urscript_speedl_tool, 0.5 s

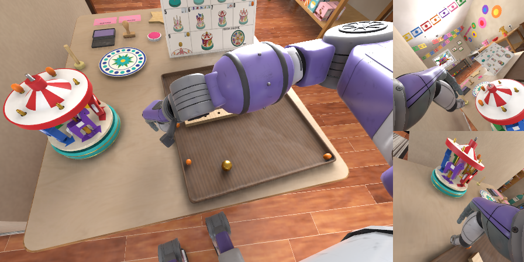R -104 412 241, 0 100 0, -84 0 54, 19, tips 15 23 125, 15 71 125, 6 43 74, -10 41 66. L -472 165 207, 10 87 49, -17 50 -85, 10, tips 15 -34 125, 21 -60 126, 4 -59 125, -12 -60 122. Base. Head -18 59. Camera 1204, 0 86 51, 100 0 0

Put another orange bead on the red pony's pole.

speedl(in_tool([0.000, 0.000, 0.000, 0.00, 0.00, 0.00]), a=5) # right
rq_move(204) # right
set_thumb([0.000, 0.000, 0.000]) # right
set_index([0.000, 0.000, 0.000]) # right
set_middle([0.000, 0.000, 0.000]) # right
set_ring([0.000, 0.000, 0.000]) # right
speedl(in_tool([0.000, 0.000, 0.000, 0.00, 0.00, 0.00]), a=5) # left
rq_move(227) # left
set_thumb([0.000, 0.000, 0.000]) # left
set_index([0.000, 0.000, 0.000]) # left
set_middle([0.000, 0.000, 0.000]) # left
set_ring([0.000, 0.000, 0.000]) # left
set_base([-0.046, 0.158, -0.501])
set_head([0.00, 0.00])
